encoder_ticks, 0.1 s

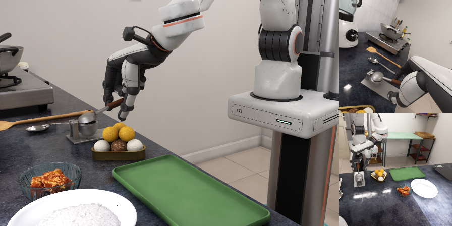R joints -7 22 107 -76 77 114, 625 -116 66, 18 -18 -97, -10 -98 16, 23, tips 21 36 176, 22 98 178, 9 62 105, -14 57 94, -31 56 84. Torso joints 459. Camera 1132 618 309, -66 -70 -28, -73 69 0
1971,2302,3261,1184,2921,3349,23,21,36,176,22,98,178,9,62,105,-14,57,94,-31,56,84,459

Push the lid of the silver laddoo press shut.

2001,2291,3247,1287,2871,3342,23,21,36,176,22,97,178,9,62,105,-14,57,94,-30,56,84,459
